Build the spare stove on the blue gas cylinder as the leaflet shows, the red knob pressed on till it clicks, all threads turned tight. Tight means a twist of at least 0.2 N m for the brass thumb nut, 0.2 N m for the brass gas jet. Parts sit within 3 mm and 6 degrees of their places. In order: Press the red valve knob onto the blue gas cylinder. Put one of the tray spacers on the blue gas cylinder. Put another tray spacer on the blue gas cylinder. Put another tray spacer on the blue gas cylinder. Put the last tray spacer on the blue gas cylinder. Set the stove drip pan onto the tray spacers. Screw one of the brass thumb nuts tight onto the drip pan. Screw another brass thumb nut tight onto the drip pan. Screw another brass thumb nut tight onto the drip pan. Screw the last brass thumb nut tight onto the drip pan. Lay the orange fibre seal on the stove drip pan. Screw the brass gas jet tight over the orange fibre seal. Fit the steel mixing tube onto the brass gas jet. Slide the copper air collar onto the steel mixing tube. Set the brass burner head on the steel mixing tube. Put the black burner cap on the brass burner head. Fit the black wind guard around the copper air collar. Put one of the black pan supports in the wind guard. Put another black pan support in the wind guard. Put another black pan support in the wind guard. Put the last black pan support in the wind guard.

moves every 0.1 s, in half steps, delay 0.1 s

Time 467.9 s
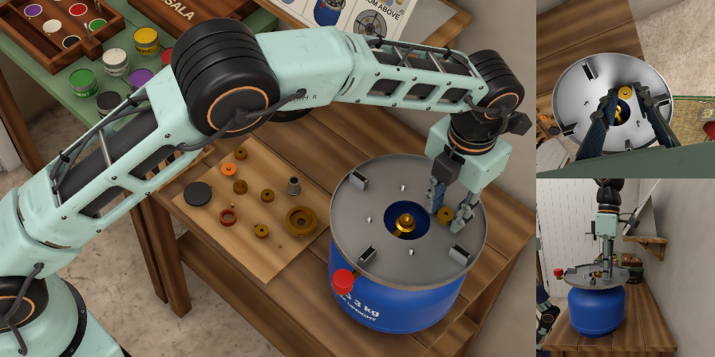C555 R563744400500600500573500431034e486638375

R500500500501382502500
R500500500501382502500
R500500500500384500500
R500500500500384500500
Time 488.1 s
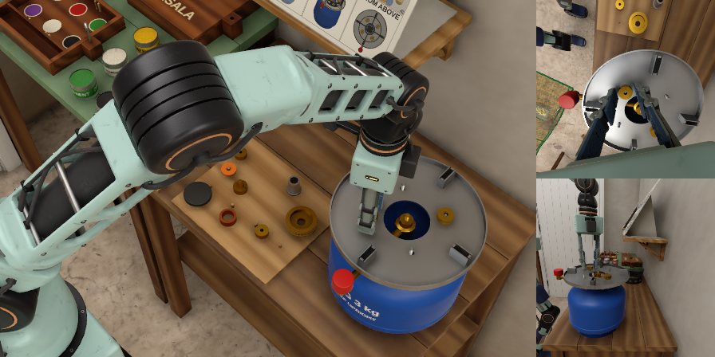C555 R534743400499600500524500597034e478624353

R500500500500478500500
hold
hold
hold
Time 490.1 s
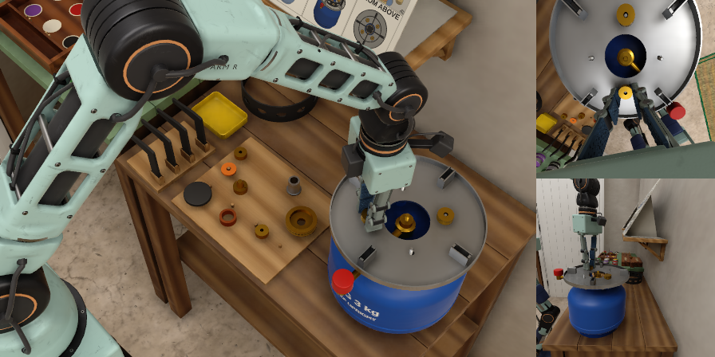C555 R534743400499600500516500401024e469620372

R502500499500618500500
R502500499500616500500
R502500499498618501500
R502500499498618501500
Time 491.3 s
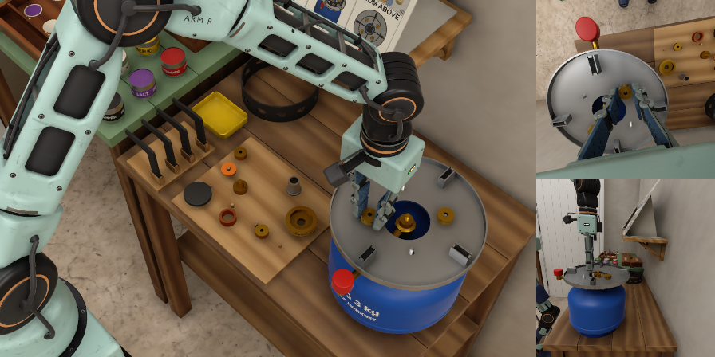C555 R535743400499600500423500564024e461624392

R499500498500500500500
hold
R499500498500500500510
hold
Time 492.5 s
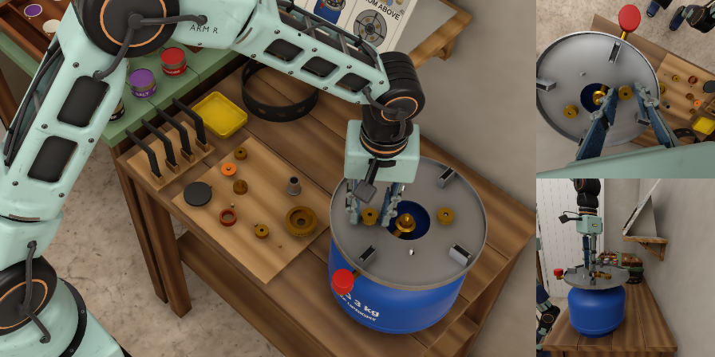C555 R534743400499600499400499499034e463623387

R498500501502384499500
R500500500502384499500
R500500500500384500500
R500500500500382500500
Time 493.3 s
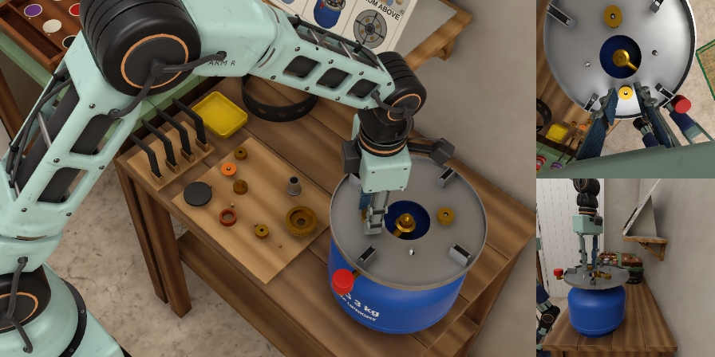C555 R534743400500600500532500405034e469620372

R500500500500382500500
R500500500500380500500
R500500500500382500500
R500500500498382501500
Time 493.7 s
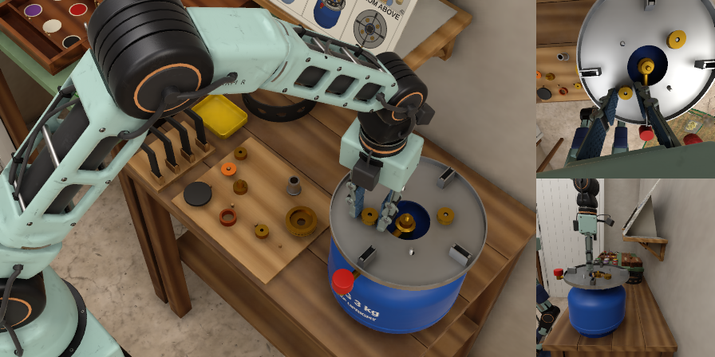C555 R534743400500600500590500456034e472620367

R499500498498384501500
R500500500500382500500
R500500500501384502500
R500502500501384502500
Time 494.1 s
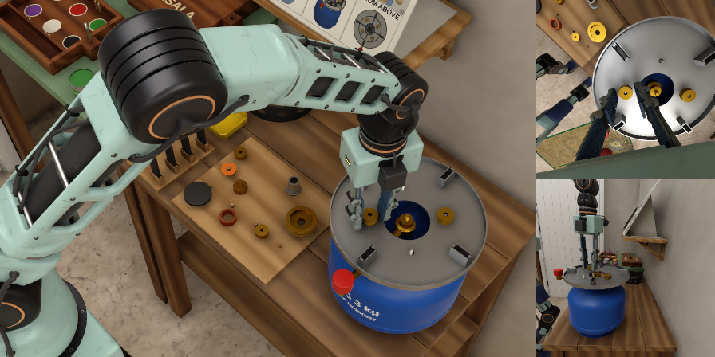C555 R534743400499600500585501552034e476622359

R500502500500384500500
R500500500500384500500
R500500500500390500466
R502500499502434499500
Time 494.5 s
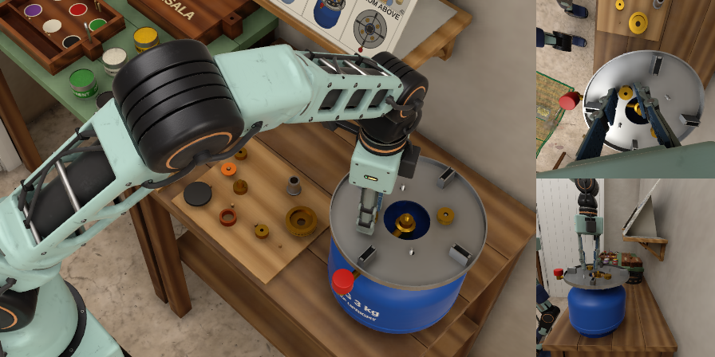C555 R534743400499600500525500597034e478624354

R500500500502478499500
hold
R500500500498508501500
R500500500498550501500
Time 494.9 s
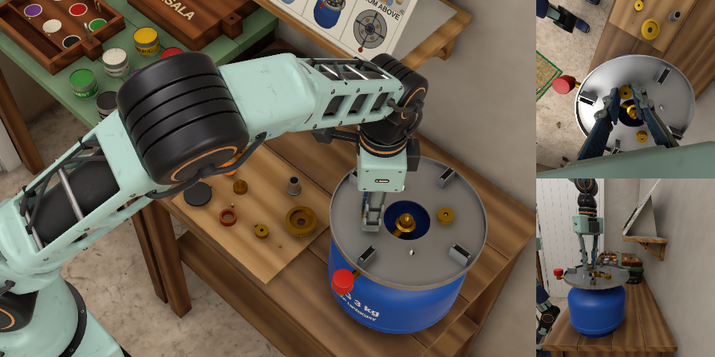C555 R534743400500600500508500600024e479625352

R500500500500594500500
R498500501500614500500
R498500501500616500500
R498500501500618500500e486492525
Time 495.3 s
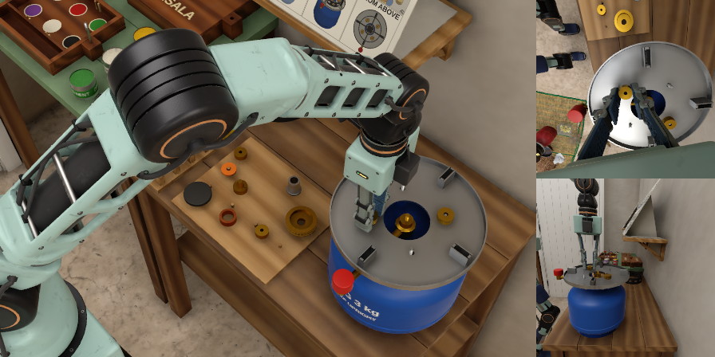C555 R534743400499600500569500573024e477623356

R500500500500616500500
R500500500500618500500
R500500500500618500500
R500500500500616500500
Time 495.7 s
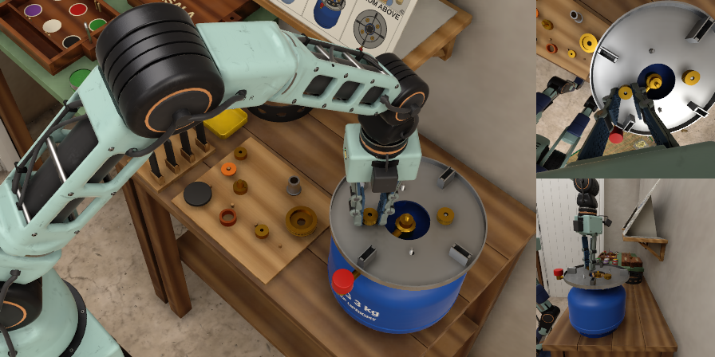C555 R534743400499600500598501481024e473621364

R500500500500616500500
R500500500500616500500
R500500500500616500500
R500500500500620500500
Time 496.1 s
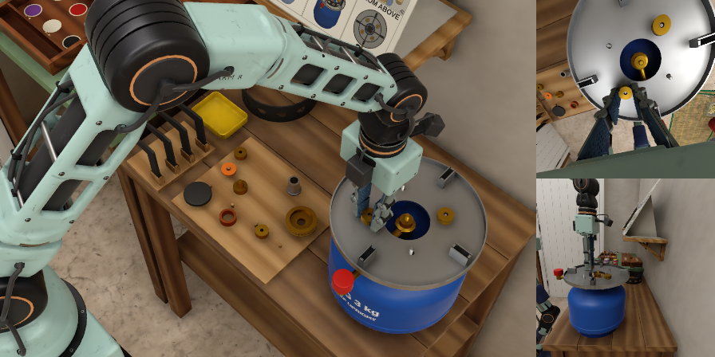C555 R534743400500600500557501418024e471620369

R500500500500618500500
R500500500500616500500
R500500500500616500500
R500500500500616500500
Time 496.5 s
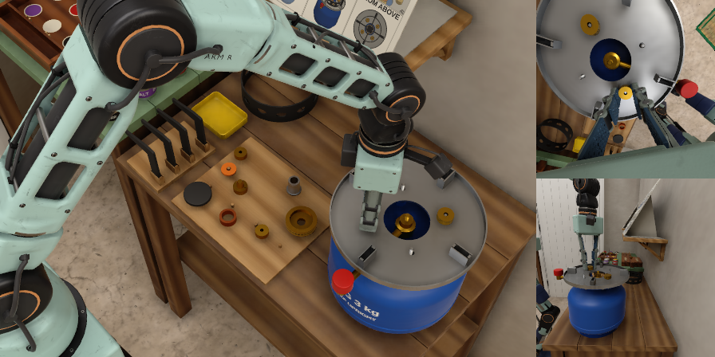C555 R534743400500600500462500408024e467621377

R500500500500618500500
R500500500500616500500
R500500500500616500500
R500500500500618500500
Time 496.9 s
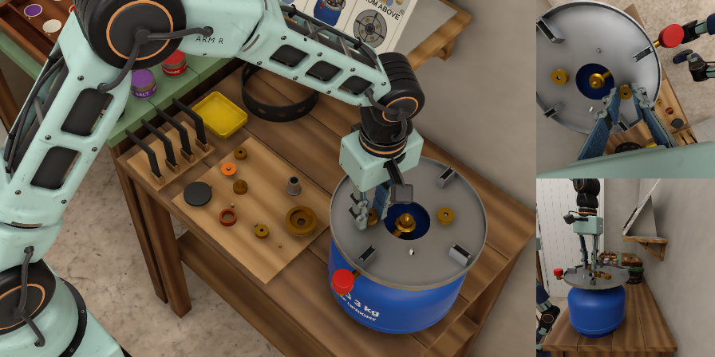C555 R534743400500600500408500461024e465621382

R499500498500618500500
R499500498498616501500
R499500498499608503510
R499500498500566500500
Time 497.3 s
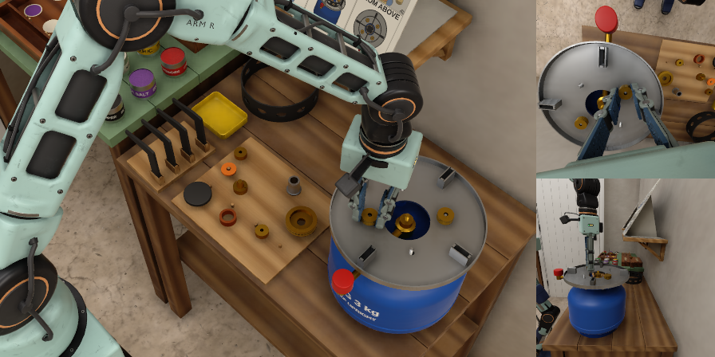C555 R534743400499600500416499555026e461624391

R500500500500526500500
hold
R500500500498492501500
R500500500500450500500
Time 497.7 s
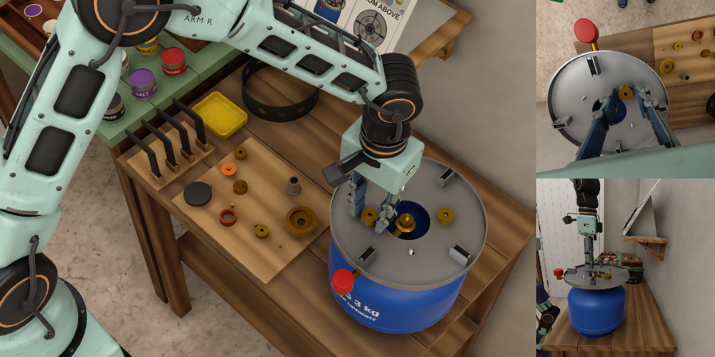C555 R534743400499600500423500564034e461624392

R500500500500406500500
R502500499500384500500
R501500502500382500500
R500498500502382499500
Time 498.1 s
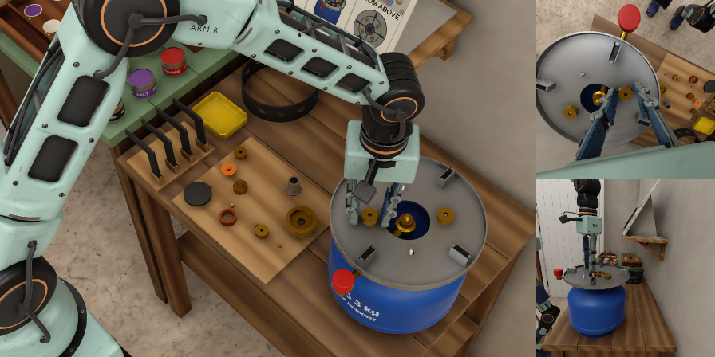C555 R534744400499600499400499499034e463623388

R500498500502384499500
R500500500500384500500
R500500500500382500500
R500500500500382500500
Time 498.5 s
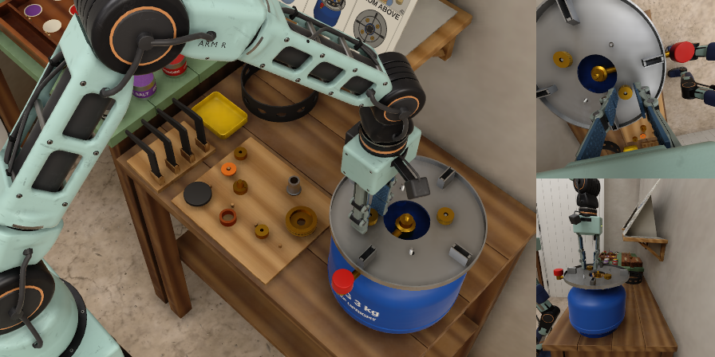C555 R534744400500600500438500422034e466621381

R499500498500384500500e516498464
R500500500500384500500
R500500500500384500500
R498500501500382500500
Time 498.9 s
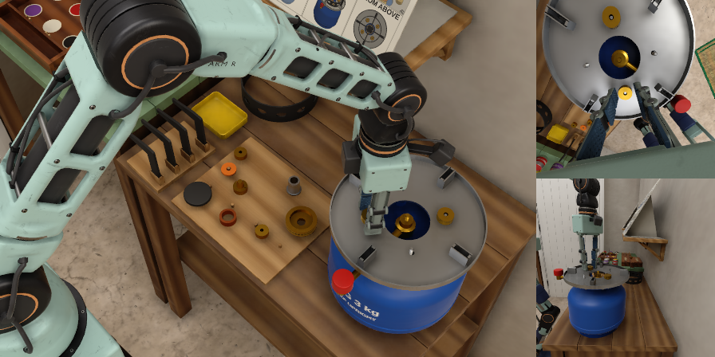C555 R534743400500600500522500402034e469620373

R500502500500382500500
R502500499501380502500
R500500500501384502500
R500500500500382500500
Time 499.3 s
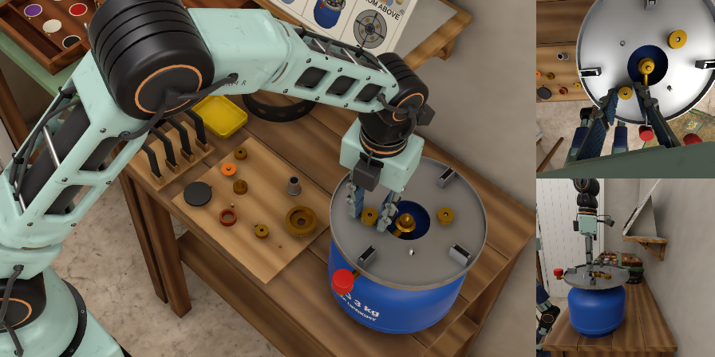C555 R534743400499600500589501455034e472621367

R500500500500382500500
R500500500500384500500
R500500500500384500500
R500500500500382500500
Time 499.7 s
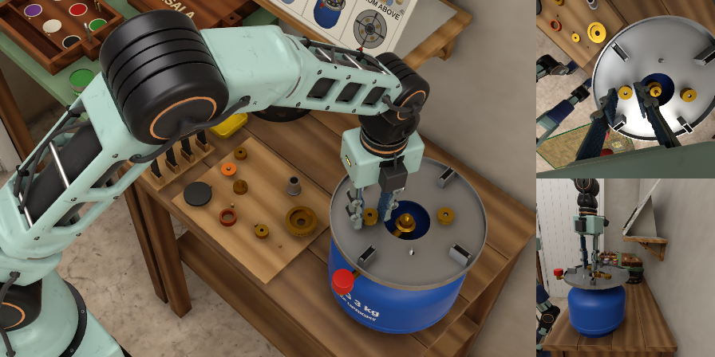C555 R534743400499600500591501542034e475622360

R500500500500384500500
R500500500500382500500e519514461
R500502500500390500466
R500502500500432500500
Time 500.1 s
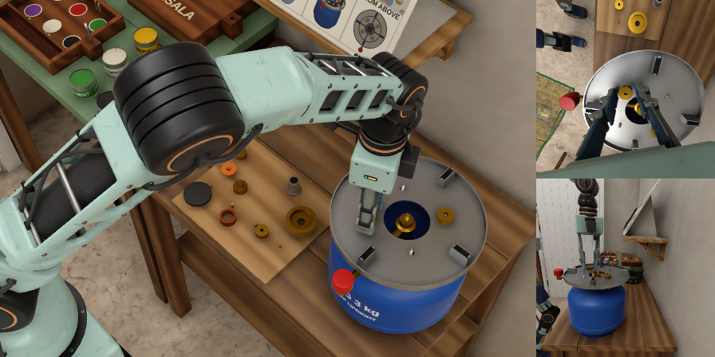C555 R534743400499600500525500597034e478624353

R500500500502478499500
hold
hold
hold
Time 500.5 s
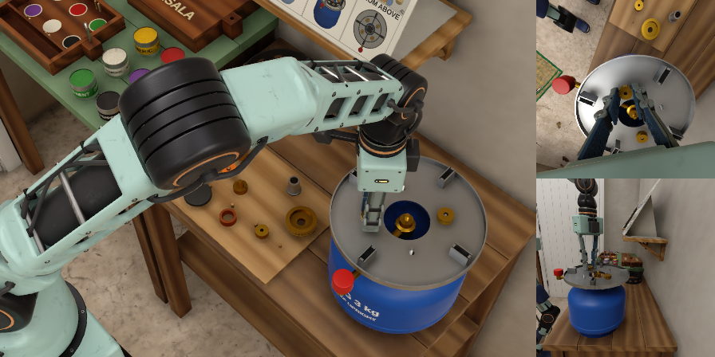C555 R534743400500600501506499600024e480625350

R500500500501550502500
R500500500501598502500
R498500501498616501500
R498500501497620499500
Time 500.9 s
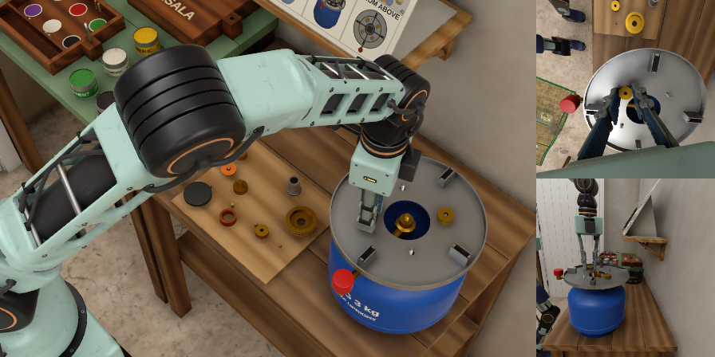C555 R534744400499600501550500587024e479624353

R500500500498620501500
R500500500500616500500
R500500500500616500500
R500500500500616500500
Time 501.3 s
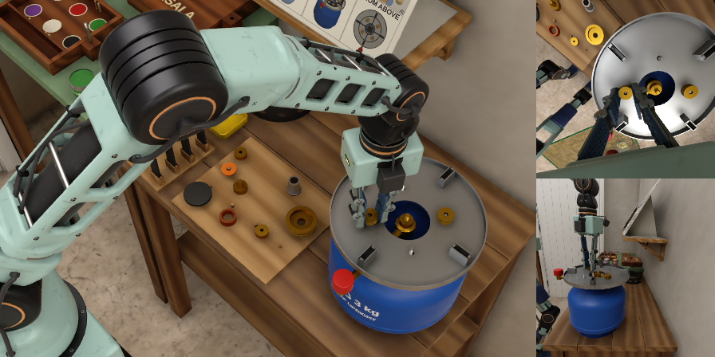C555 R534744400499600501599501515024e475622360

R500500500500618500500
R500500500498616501500
R500500500498618501500
R500500500500618500500
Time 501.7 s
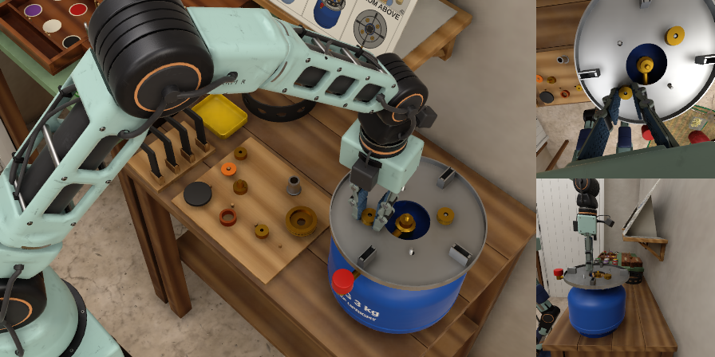C555 R534744400499600500574501433024e472621367

R500500500500618500500
R500500500500618500500
R500500500500618500500
R500500500500620500500
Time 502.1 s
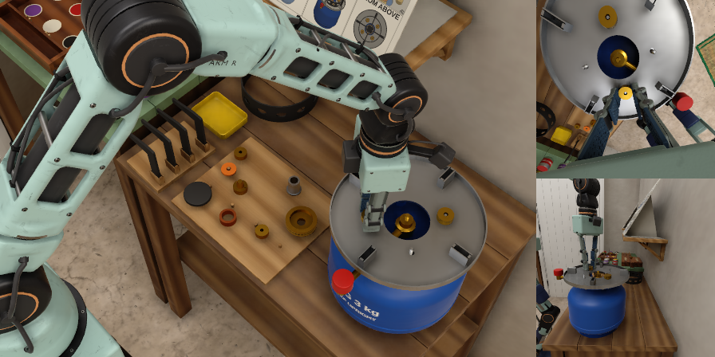C555 R534744400499600500494500400024e469621374

R500500500500620500500
R500500500498616501500
R500500500498616501500
R500500500498616501500
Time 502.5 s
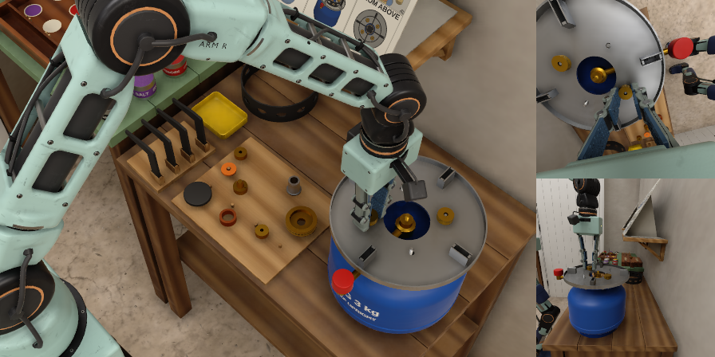C555 R534744400499600500418499443024e466621381

R500500500498616501500
R500500500498616501500
R500500500500618500500
R500500500500610500510
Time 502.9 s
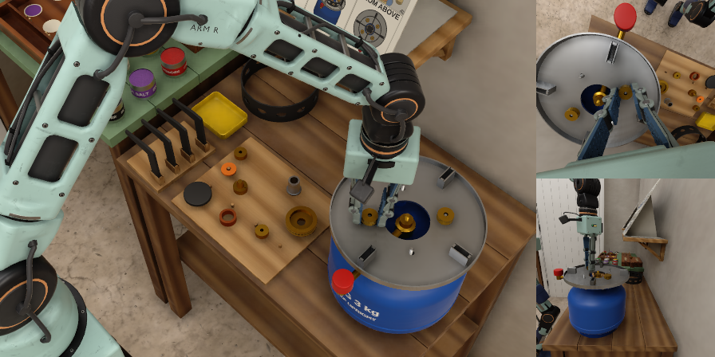C555 R534744400499600500404499527024e463623388

R500500500498568501500
R500500500498526501500
hold
R499500498500492500500
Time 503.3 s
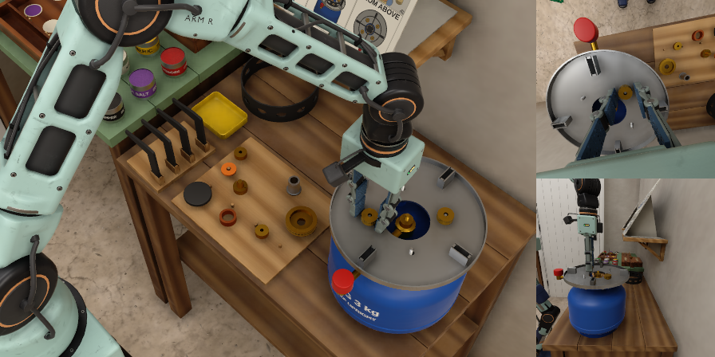C555 R535744400499600500423500564034e461625392

R500500500500450500500
R500500500500406500500
R500500500500384500500
R500500500502384499500
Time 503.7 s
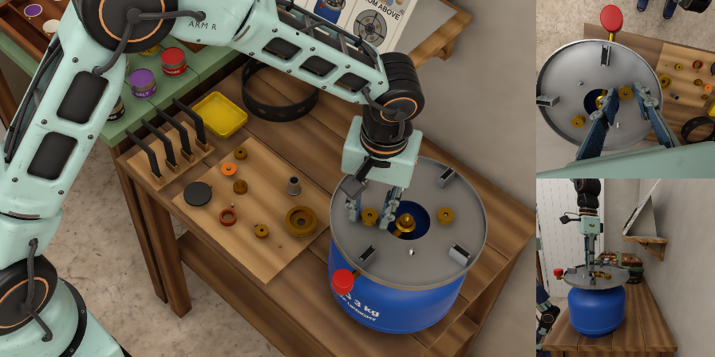C555 R534744400499600500402499522034e462624390

R500500500502380499500
R500498500500382500500
R500500500500380500500
R500500500500384500500
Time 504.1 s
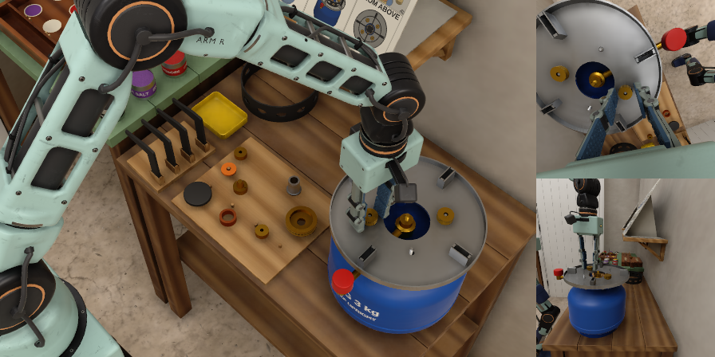C555 R534744400499600500422499438034e465622382

R499500498500382500500e515494462
R500500500500382500500
R500500500500382500500
R500500500500382500500
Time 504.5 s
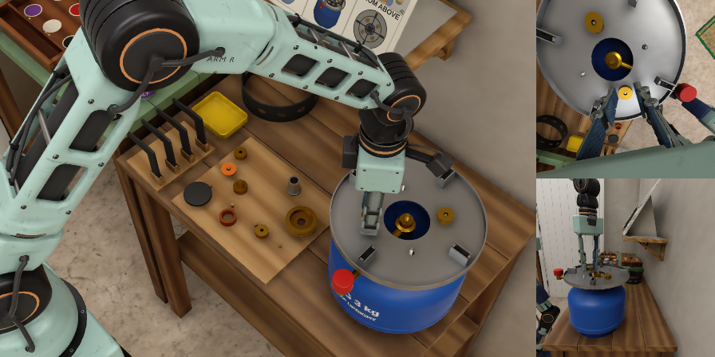C555 R534744400500600500499500400034e468621375

R500500500501382502500
R500500500501382502500
R500500500500384500500
R500500500500382500500
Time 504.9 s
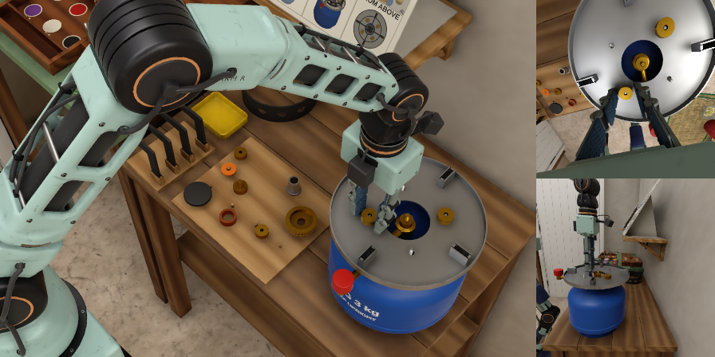C555 R534744400499600500577501437034e471621369

R500500500500382500500
R500500500500382500500
R500500500500382500500
R500500500500382500500
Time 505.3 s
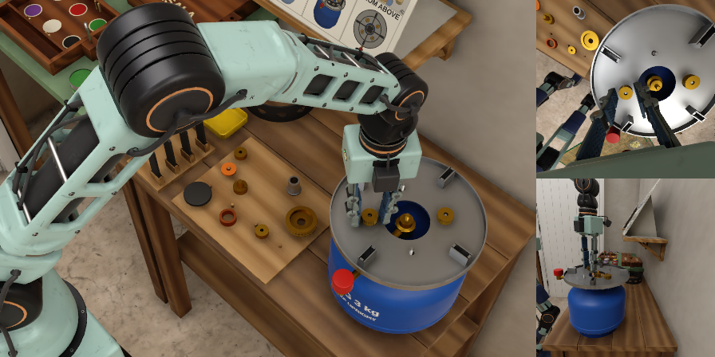C555 R534744400499600500595501532034e475622361

R500500500500386500500
R500502500500384500500
R500500500501382502500
R500500500501390502466e520516462
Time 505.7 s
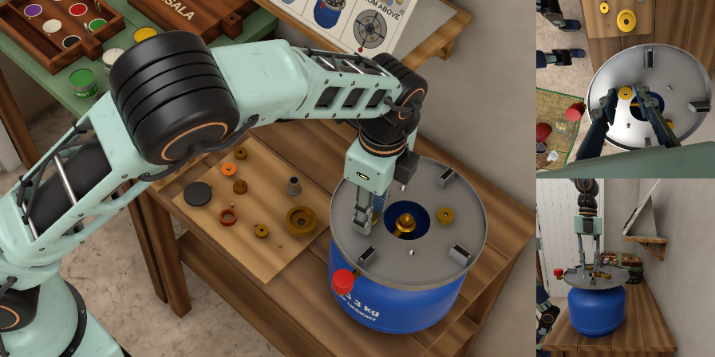C555 R534744400499600500545500589034e477623356

R502500499500434500500
R500500500500476500500
hold
hold
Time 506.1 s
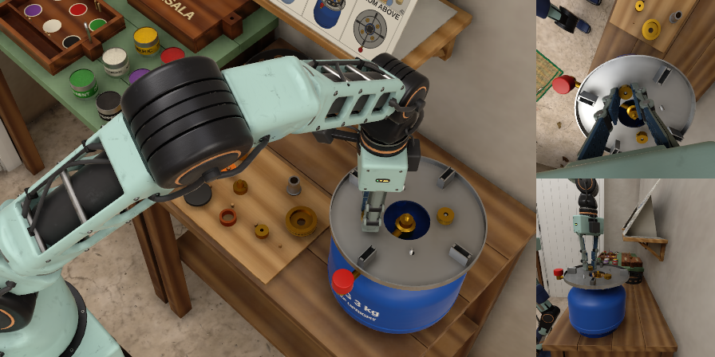C555 R534744400499600500505500600024e480626351

hold
R500500500500544500500
R499500498500588500500
R500500500500602500500
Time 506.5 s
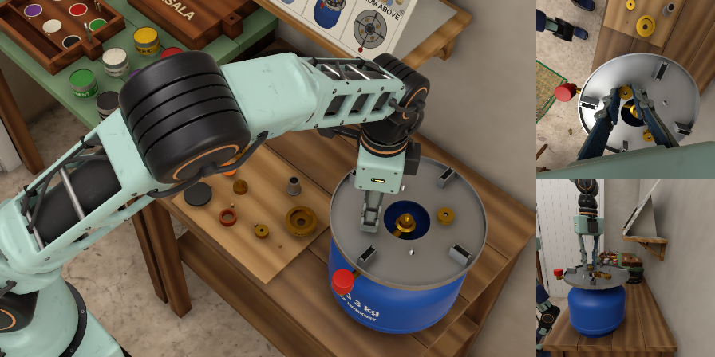C555 R534744400499600500527500596024e480625352

R498500501499604498500
R498500501499606498500
R500500500500604500500
R500500500500604500500
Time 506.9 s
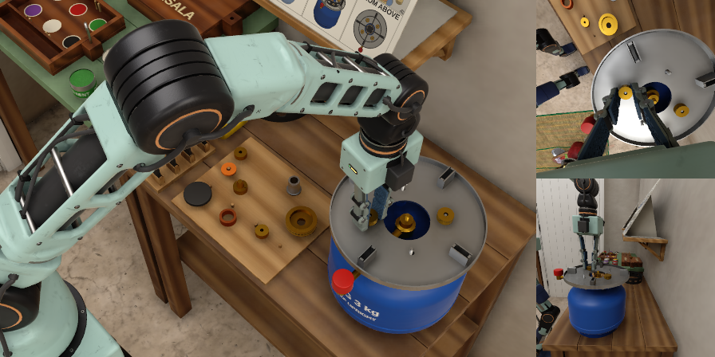C555 R534744400499600500588500548024e476623358

R500500500500602500500
R500500500500604500500
R500500500500604500500
R500500500500602500500
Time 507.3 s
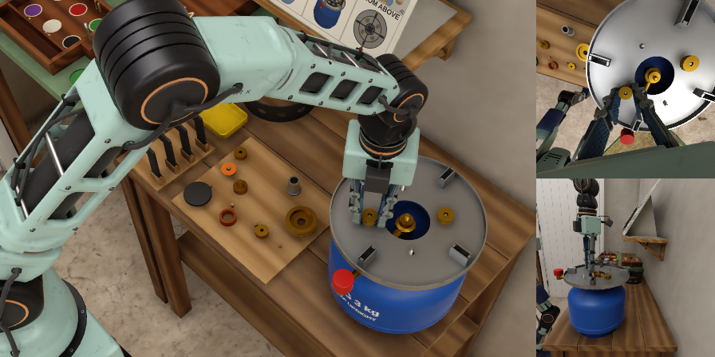C555 R534744400499600501596501472024e473621364

R500500500500604500500
R500500500500604500500
R500500500500602500500
R500500500500602500500
